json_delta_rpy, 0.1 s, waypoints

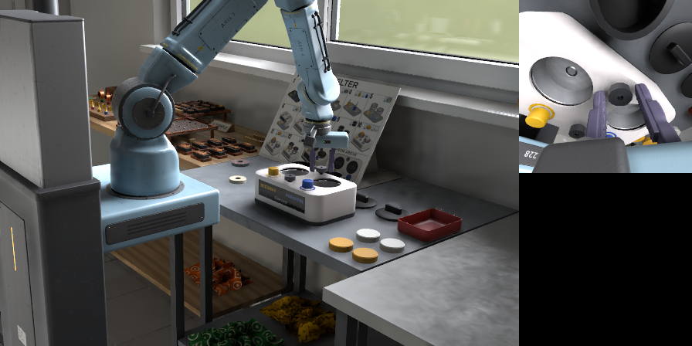R 495 -72 99, 1 1 -100, 76 -65 0, 34. Base. Camera -598 -1191 556, 61 74 -29, 78 -63 2

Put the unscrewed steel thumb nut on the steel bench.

{"arm": {"position": {"x": 13.8, "y": 4.3, "z": 0.0}, "rotation": {"roll": 0.1, "pitch": 0.6, "yaw": -55.7}}, "base": {"forward": 0.0, "left": 0.4, "turn_left": 0.0}}
